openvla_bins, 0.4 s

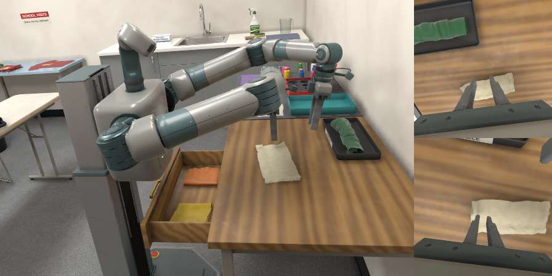R 276 -8 1411, 13 90 41, -13 43 -90, 20. L 393 -53 1270, -7 90 44, -13 43 -89, 39. Base. Camera 1497, -9 -90 -42

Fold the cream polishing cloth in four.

125 130 122 128 131 130 46 129 127 130 128 124 125 78 128 128 128
